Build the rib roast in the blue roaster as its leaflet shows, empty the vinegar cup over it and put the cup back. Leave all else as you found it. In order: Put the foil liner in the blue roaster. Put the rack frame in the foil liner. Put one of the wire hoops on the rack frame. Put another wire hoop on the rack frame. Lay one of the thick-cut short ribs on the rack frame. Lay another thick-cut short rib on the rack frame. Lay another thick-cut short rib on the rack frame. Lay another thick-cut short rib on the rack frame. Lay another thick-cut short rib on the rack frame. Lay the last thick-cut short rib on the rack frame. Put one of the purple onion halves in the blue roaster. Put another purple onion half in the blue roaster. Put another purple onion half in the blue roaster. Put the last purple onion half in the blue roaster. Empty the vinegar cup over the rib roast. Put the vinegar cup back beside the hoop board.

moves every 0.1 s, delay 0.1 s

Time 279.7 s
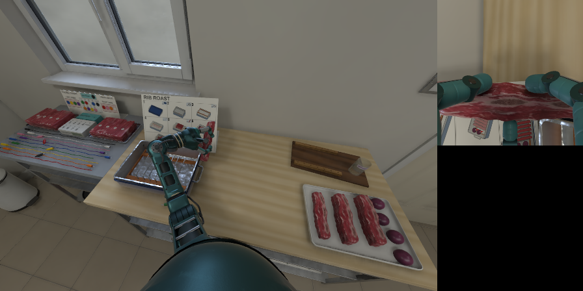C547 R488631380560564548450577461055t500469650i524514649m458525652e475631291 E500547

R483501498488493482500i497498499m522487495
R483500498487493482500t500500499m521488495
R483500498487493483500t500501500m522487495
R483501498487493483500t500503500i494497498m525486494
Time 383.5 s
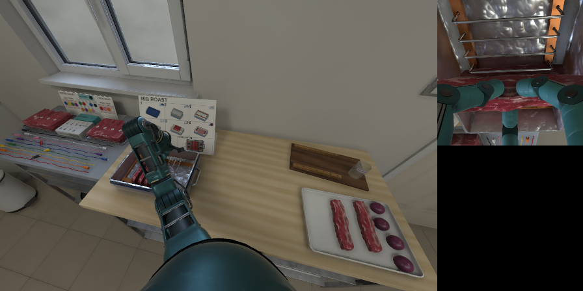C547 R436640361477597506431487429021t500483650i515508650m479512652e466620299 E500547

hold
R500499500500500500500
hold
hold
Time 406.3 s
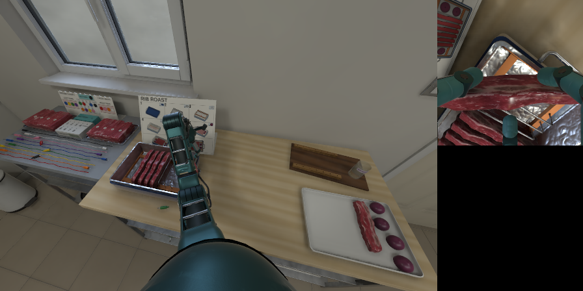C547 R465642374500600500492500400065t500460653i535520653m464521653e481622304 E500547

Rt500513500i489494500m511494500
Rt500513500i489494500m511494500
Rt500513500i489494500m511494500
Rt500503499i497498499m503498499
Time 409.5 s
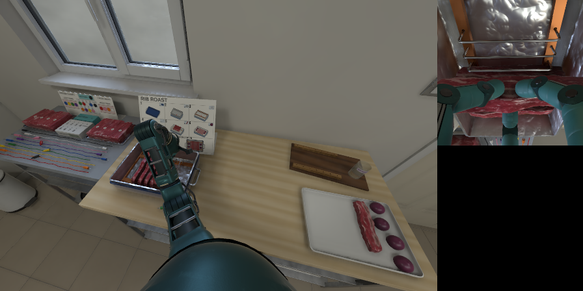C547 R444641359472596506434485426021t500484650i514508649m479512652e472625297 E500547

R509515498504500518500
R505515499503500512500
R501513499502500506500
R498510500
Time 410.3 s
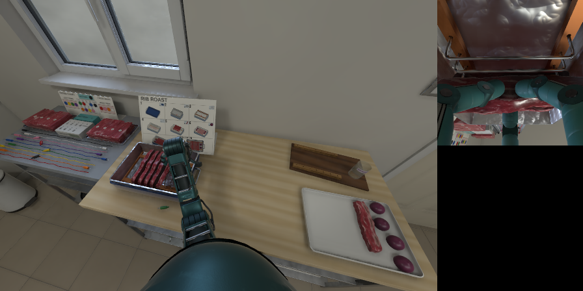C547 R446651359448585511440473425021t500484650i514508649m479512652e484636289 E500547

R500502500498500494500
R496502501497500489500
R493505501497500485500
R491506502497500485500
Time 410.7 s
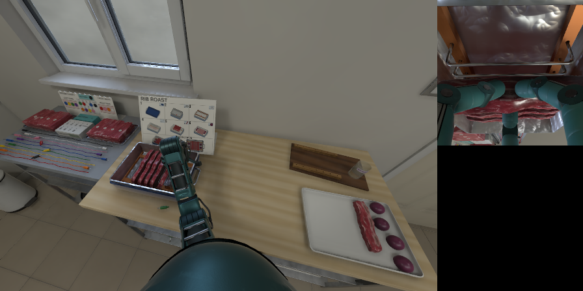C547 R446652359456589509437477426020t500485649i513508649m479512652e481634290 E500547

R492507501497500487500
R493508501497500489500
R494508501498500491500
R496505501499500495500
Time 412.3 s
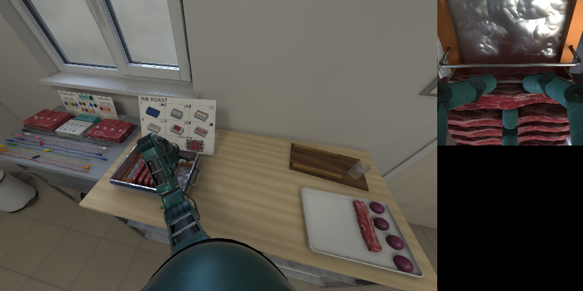C547 R442657360479598504433489426036t500473652i522513652m477513652e472628294 E500547

R501498500t500498501i503502501m501500500
R502493499t500507498i496498499m505497498
R503487499t500512496i489493496m510494496
R503484499t500512495i486492494m512493495
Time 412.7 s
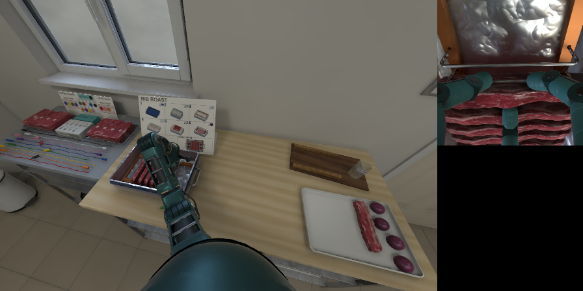C547 R442656359480598504433489426042t500469654i526515653m477513652e472628294 E500547

R503484500t500499501i502501501m496502502
R502490500
hold
R501500500m496502501
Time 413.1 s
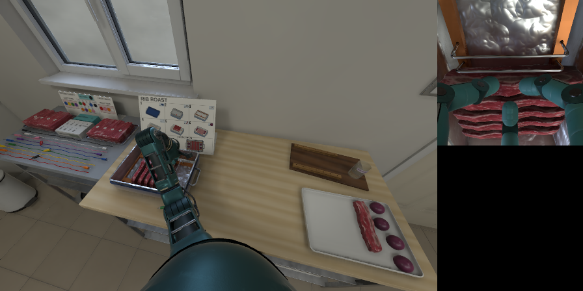C547 R443650359479598504433489426030t500476652i520511651m481511652e471626295 E500547

Rt500499500
hold
hold
R510494501503509505500t500495500i504502500m496503500
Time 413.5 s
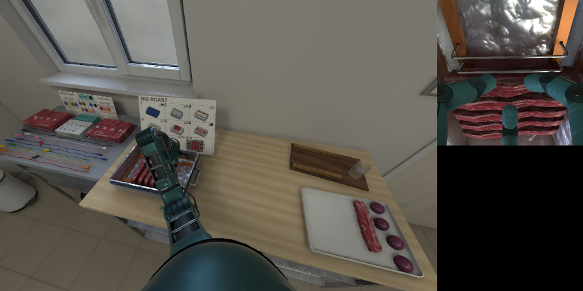C547 R444650359480598504433489426037t500473653i523513652m477513653e471626295 E500547

R523488502505518511500t500489500i509505500m491505500
R535491503508527517500t500485500i513508500m487508500
R543497504510534521500t500483500i516509500m484509500
R546500503510537523500t500483500i516509500m484509500
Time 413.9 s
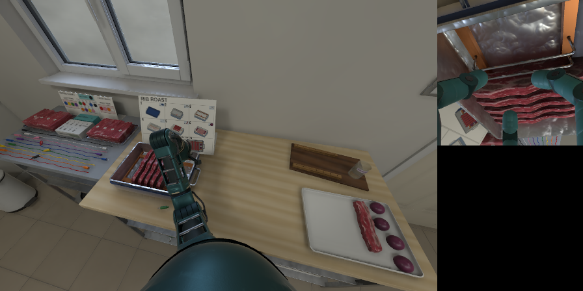C547 R454646361465591522417481448060t500461653i533519653m467519653e478630294 E500547

R546500503510537523500
R547501503510538522500
R548501502509538522500
R549501501508538521500
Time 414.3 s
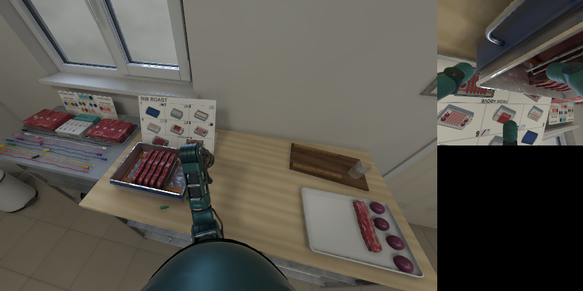C547 R472646363459574552410458488088t500447653i545526653m455526653e491640283 E500547

R550501501507539521500
R551500500508539522500
R551500499508539521500
R551500498508539521500
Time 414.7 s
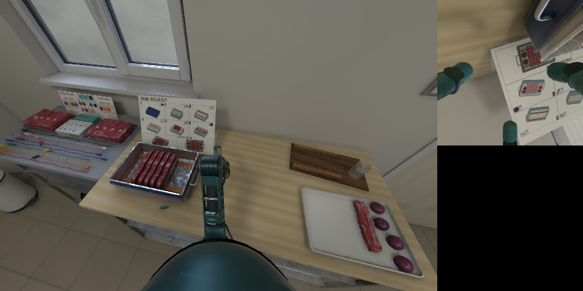C547 R496645364479553582438428531090t500447653i546527653m454527653e499645274 E500547

R551500497508539520500
R551500495508538520500
R550499494509538519500
R550499493509538519500
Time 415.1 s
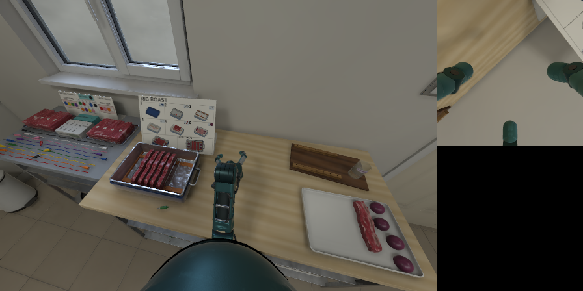C547 R517645363511543590480413544090t500447653i546527653m454527653e503647268 E500547

R550500492509539519500
R551499491509539519500
R550499490509539519500
R550498489509539520500
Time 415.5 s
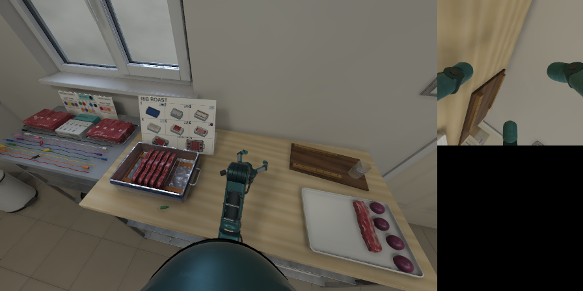C547 R542645359552540575533409526090t500447653i546527653m454527653e506647269 E500547

R550498487509540520500
R549498486509540520500
R548498486510540520500
R546498485510539520500
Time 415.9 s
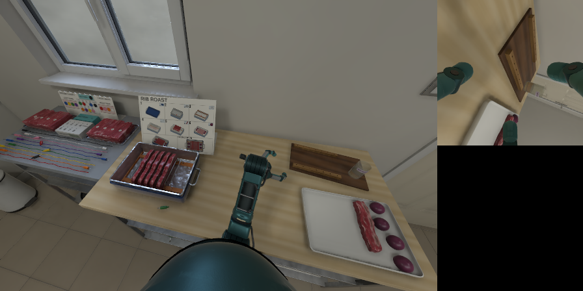C547 R564644352574552543562423484090t500447653i546527653m454527653e513643276 E500547

R545498485509539520500
R544498485510539520500
R543498484510539520500
R542498484510538521500
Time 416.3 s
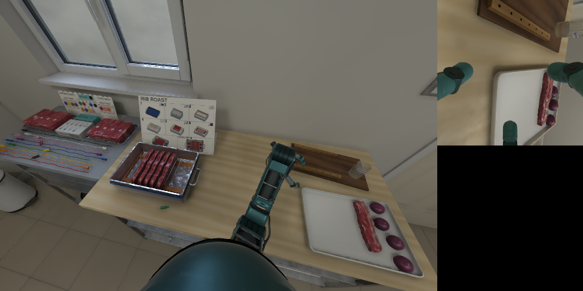C547 R583644345571570508559448438090t500447653i546527653m454527653e524636284 E500547

R542497484511538521500
R541497484511539521500
R540498485511538521500
R539498485511538521500
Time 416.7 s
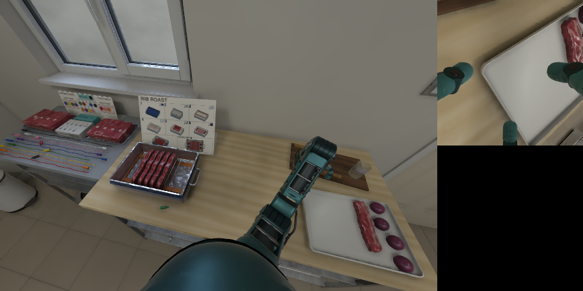C547 R599644338547588488531471409090t500447653i546527653m454527653e541626289 E500547

R538498485512538521500
R537498486512537520500
R535499486512535519500
R530499488510529516500
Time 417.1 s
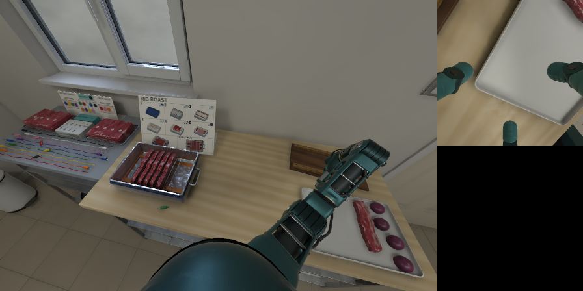C547 R616643331504599489476491403090t500447653i546527653m454527653e558613286 E500547

R522499491508522512500
R511500496504513506500
R503500499
hold
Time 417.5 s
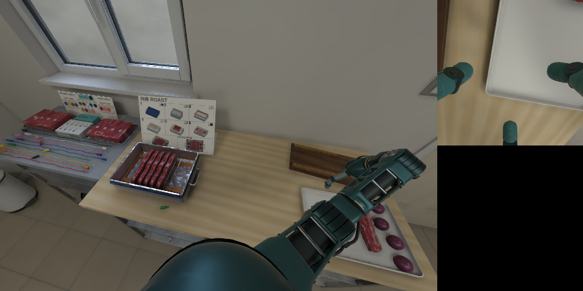C547 R623643328487599499451493413090t500447653i546527653m454527653e567604282 E500547

hold
hold
hold
R500500500 B497500496
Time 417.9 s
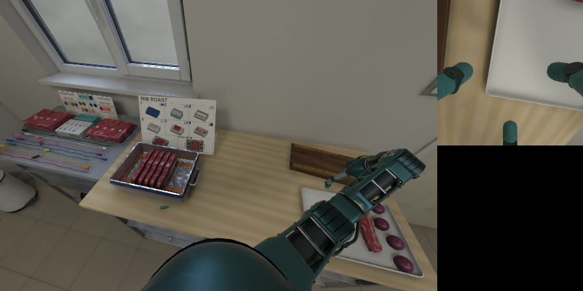C547 R623643328488599499451493413090t500447653i546527653m454527653e567604282 E500547

B489500485
B477501470
R501499496 B464501455
R502498494 B455502445
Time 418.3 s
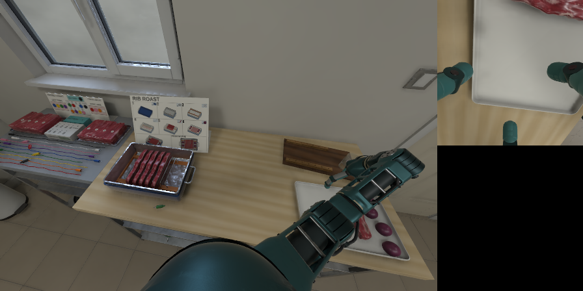C547 R623644328488599498451493413090t500447653i546527653m454527653e566604283 E500547

R501498495 B449503436
B445503430
R499499500 B444503430
B447503432
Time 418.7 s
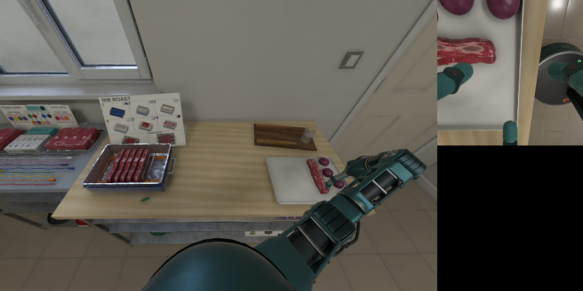C547 R623643328488599499451493413090t500447653i546527653m454527653e565604286 E500547

B453503439
B461502451
R498501502500500500500 B471501465
R498501504 B484501480
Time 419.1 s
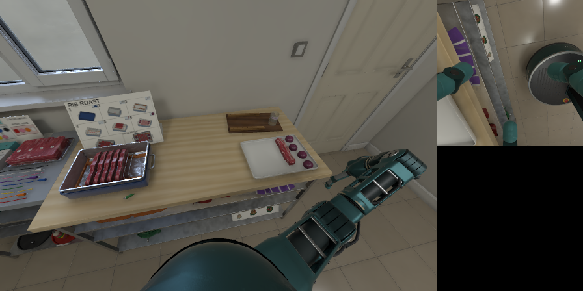C547 R623643329488599500451494413090t500447653i546527653m454527653e567604283 E500547

hold
R499501505
hold
hold
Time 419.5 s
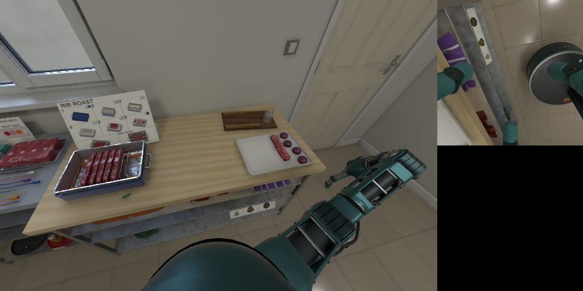C547 R623643328488599500451494413090t500447653i546527653m454527653e567604281 E500547

hold
hold
hold
hold
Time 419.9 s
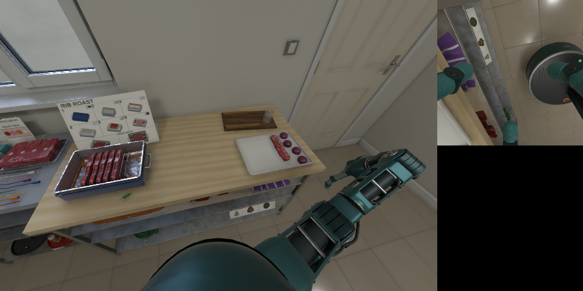C547 R623643329488599500451494413090t500447653i546527653m454527653e567604282 E500547

hold
hold
B503500500
B512500500
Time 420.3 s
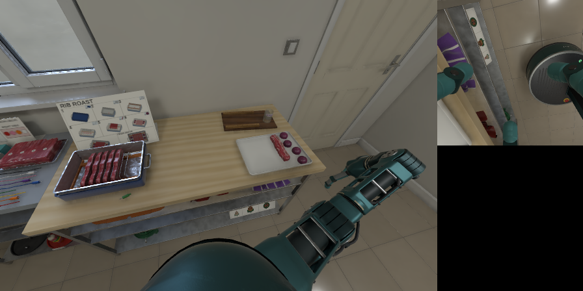C547 R623643329488599500451494413090t500447653i546527653m454527653e567604282 E500547

B525500500
B539500499
B550500498
B557500498
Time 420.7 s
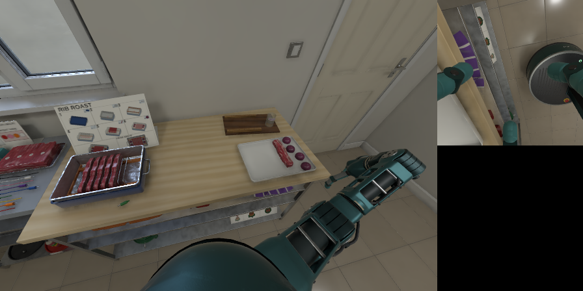C547 R623643329488599500451494413090t500447653i546527653m454527653e567604283 E500547

B561499499
B561499500
B557500501
B548500502
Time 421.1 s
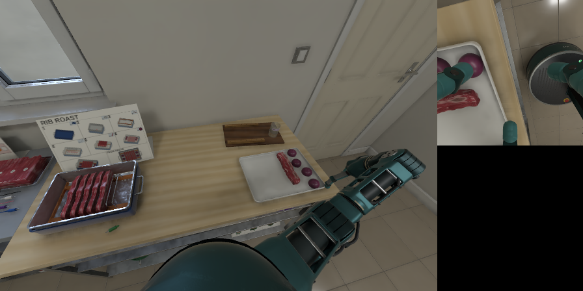C547 R623643328488599500451494413090t500447653i546527653m454527653e567604282 E500547

B538500501
B526499500
B512499501
B502499511
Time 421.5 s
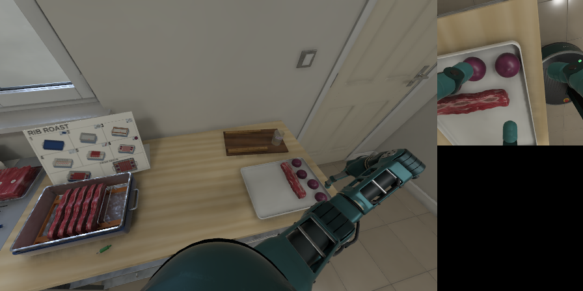C547 R623643328488599499451493413090t500447653i546527653m454527653e567604280 E500547

B499499529
R499499500 B499499546
R498500503 B500499557
R498501504 B500499558
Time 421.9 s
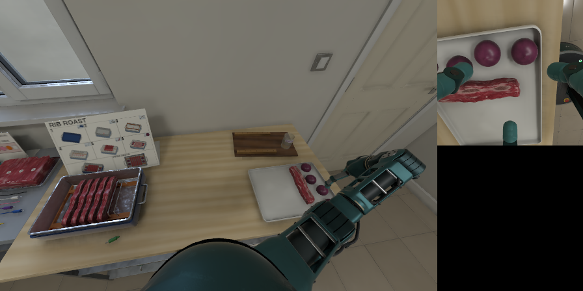C547 R623643329488599500451494413090t500447653i546527653m454527653e568604281 E500547

B500499550
B500499534
R501499497 B500499516
R502500497
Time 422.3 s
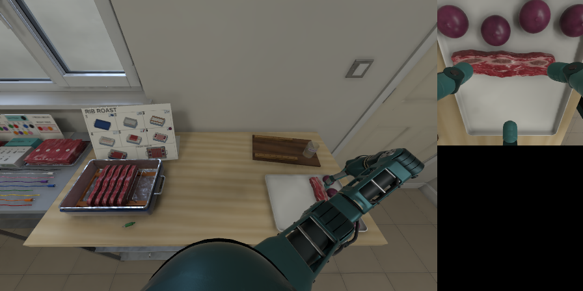C547 R623643329488599499451494413090t500447653i546527653m454527653e567604282 E500547

R501500499
R500500500
hold
hold
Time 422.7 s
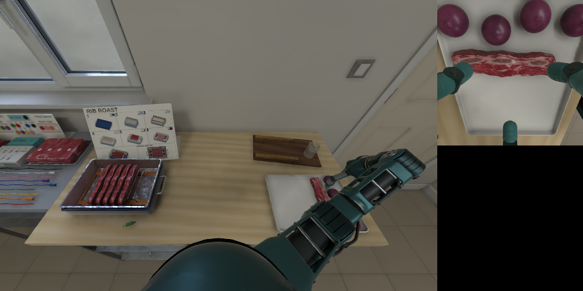C547 R623643328488599500451494413090t500447653i546527653m454527653e567604282 E500547

R499508501 B500500500
R499517501
R498519501
R499516502
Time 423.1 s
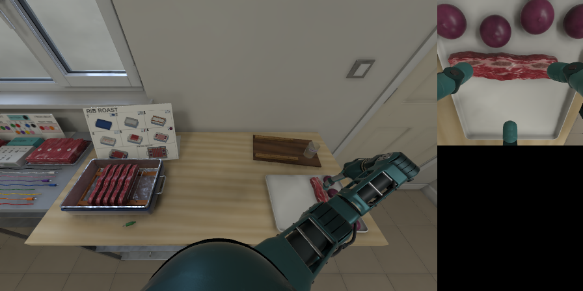C547 R623648329488599500451493413090t500447653i546527653m454527653e566605282 E500547

R499509501
hold
hold
R500512502501499501500
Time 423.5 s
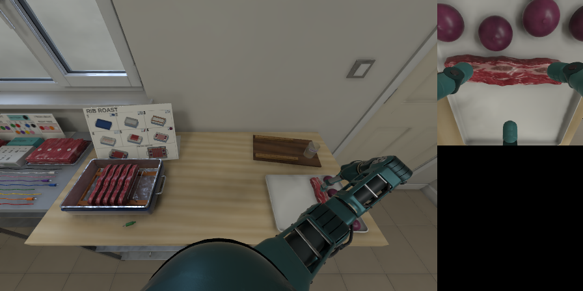C547 R623651329488599500451494413090t500447653i546527653m454527653e565607281 E500547

R499523505
R500525505500499500500
R500522504
R500519502500499500500
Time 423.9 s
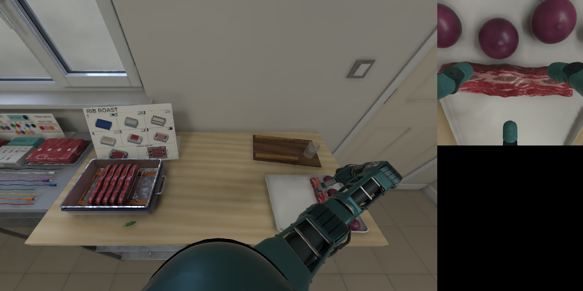C547 R622660331487599500452493412090t500447653i546527653m454527653e565607282 E500547

R499517500
R500515500
R500515500
R500509500
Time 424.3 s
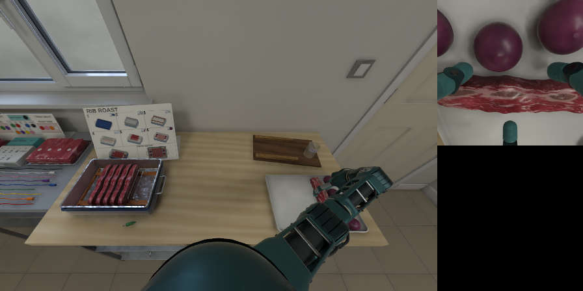C547 R622667331486599500453493412090t500447653i546527653m454527653e565607282 E500547

R500503500
hold
hold
Rt500505500i495497500m505497500
Rt500511500i490494500m509495500
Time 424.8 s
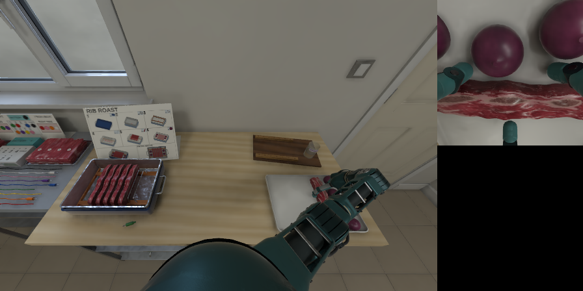C547 R622668331487599500453493412090t500447653i546527653m454527653e565606282 E500547

Rt500512500i490494500m510494500
R500500500t500512500i490494500m499500500
Rt500507498i491495498m510494498
Rt500519494i478487492m527485491
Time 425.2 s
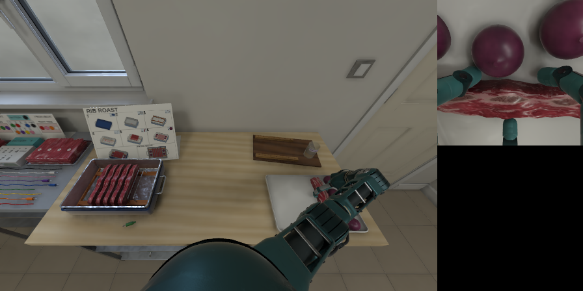C547 R623668331487599500453494412071t500458653i535520653m458524653e565606282 E500547

Rt500528489i467481483m541476482
Rt500527489i468481483m541476481
Rt500520492i474485486m540477482
Rt500512495i483490491m536479486
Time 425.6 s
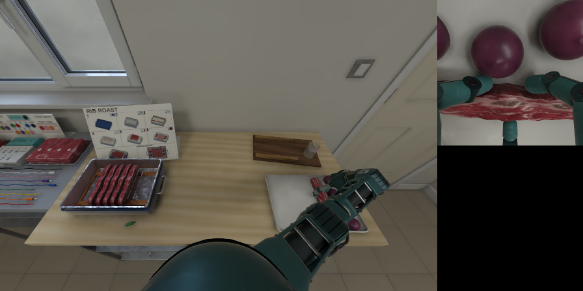C547 R622669331487599500453493412053t500470649i523513649m458524652e565607282 E500547

Rt500506498i488493494m532482489
Rt500503500i491495497m528484492
Rt500502500i494496498m526485493
R500494500t500501500i496498498m524486494
R500486500t500500499i497498499m522487495
R500476500t500499500i498499499m521488495
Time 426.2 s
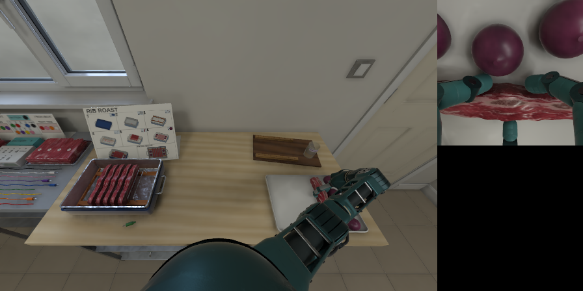C547 R622668331487599500453493412054t500470650i523513649m458524652e565607282 E500547

R500469499
R500465499t500501500i496498498m523487494
R500462500500500500500t500503499i494497498m525486494
R500465500
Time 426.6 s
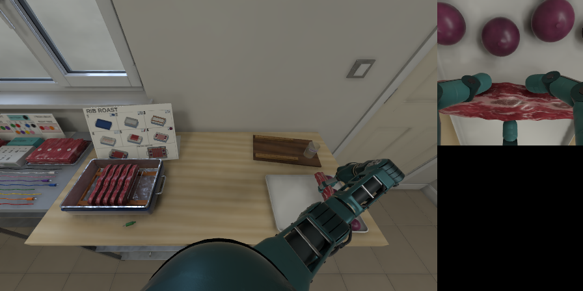C547 R623654331487599500453494412055t500469650i524514649m458524652e565606282 E500547

R499472500
R497473501499498499500
R494467503498494496500i495497498m524486494
R485469506494485491500
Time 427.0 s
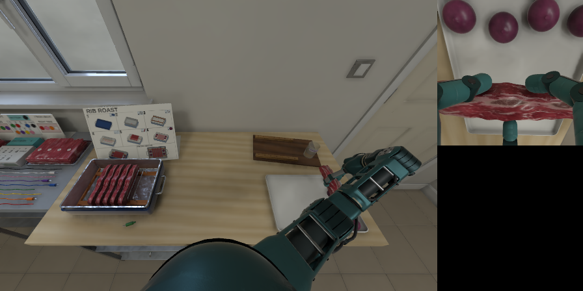C547 R622641331489599499455494411055t500469649i524514649m458524652e566603283 E500547

R473480510488474483500t500502499
R464491514485467478500
R462496516484465477500
R462498515484465477500
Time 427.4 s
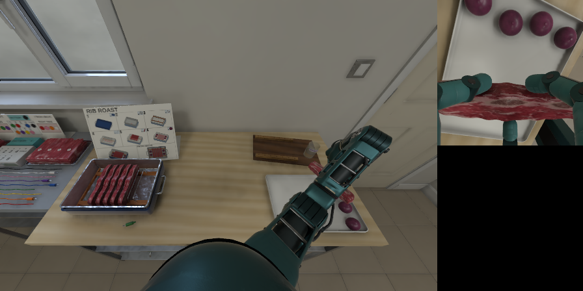C547 R611634335519597484489486402055t500469649i524514649m458524652e558609290 E500547

R462499514484464477500t500503499i494496497m525486493
R461500514484464477500
R460500514484465477500m526485493
R459499515483465477500
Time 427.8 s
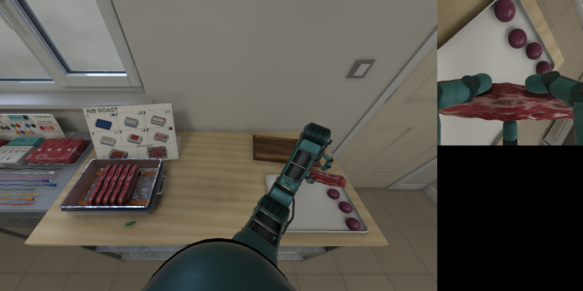C547 R596633342560579485530460414055t500469649i524514649m458524652e540622294 E500547

R459499515483464477500
R459499515483464478500
R459499515483465478500
R459499515483465478500
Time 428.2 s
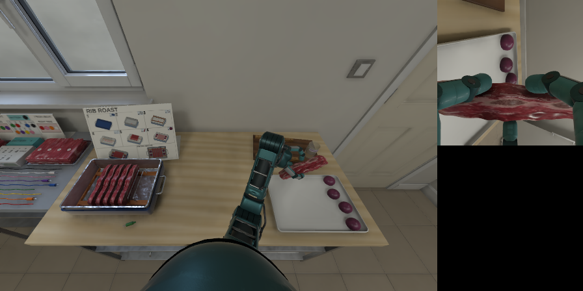C547 R579632349585552508549428450055t500469649i524514649m458524652e522633291 E500547

R457499514483465478500i493496497
R456499514483465477500
R455498513483465477500
R455498512482466477500
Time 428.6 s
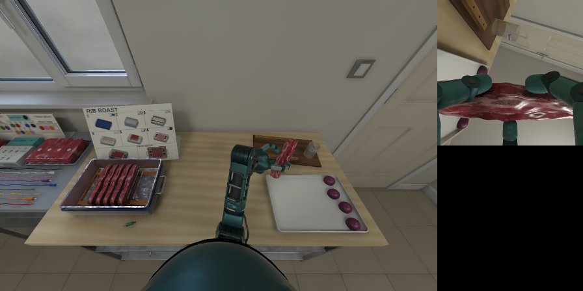C547 R561631356585529544535406494055t500469649i524514649m458524652e510641282 E500547

R454498512482466476500
R453498512482466476500
R452498511481466475500
R452497510481467475500
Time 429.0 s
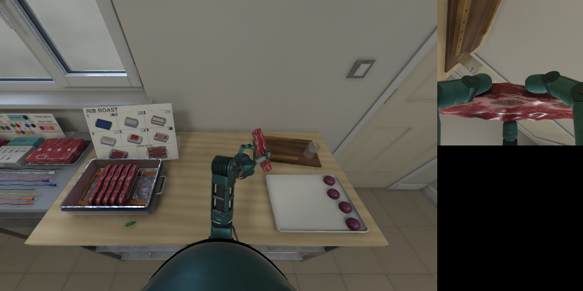C547 R540630362562519577494404529055t500469649i524514649m458524652e502645274 E500547

R452497509481468475500
R452496508481468474500
R452496506481469473500
R451496505482470472500
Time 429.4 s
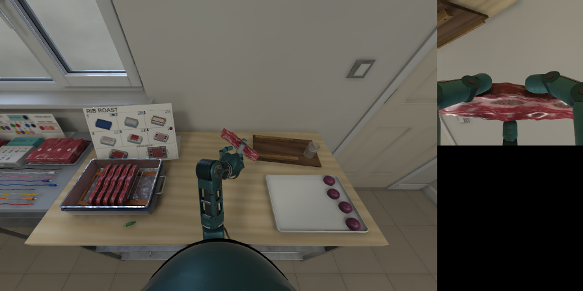C547 R518629366528526592444427538055t500469649i524514649m458524652e498646271 E500547

R451496504482470471500
R452496503482471471500
R452496502481472470500
R452496501481472469500
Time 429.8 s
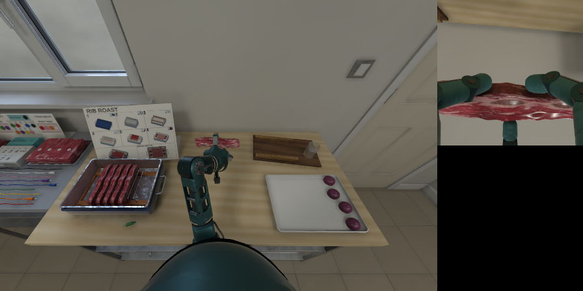C547 R497628367503545589407468519055t500469649i524514649m458524652e492644275 E500547

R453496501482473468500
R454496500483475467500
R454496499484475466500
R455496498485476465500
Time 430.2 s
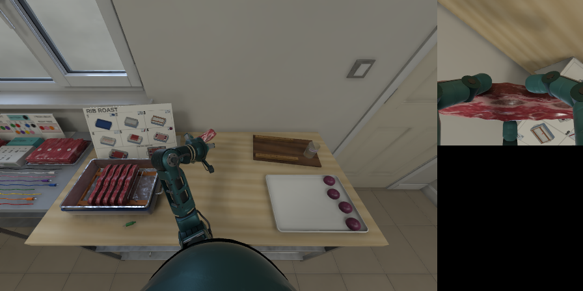C547 R477627367499568573403517483055t500469649i524514649m458524652e482639281 E500547

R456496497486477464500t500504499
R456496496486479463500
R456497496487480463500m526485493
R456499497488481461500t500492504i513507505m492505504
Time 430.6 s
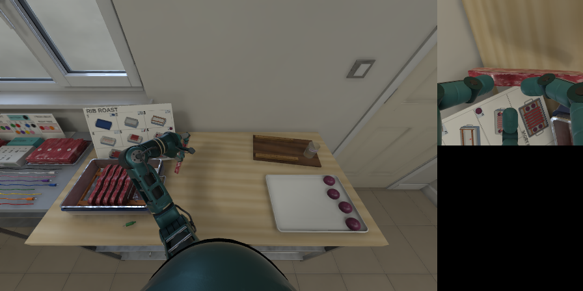C547 R458625366518578559436555447032t500472648i518511647m479512647e469634284 E500547

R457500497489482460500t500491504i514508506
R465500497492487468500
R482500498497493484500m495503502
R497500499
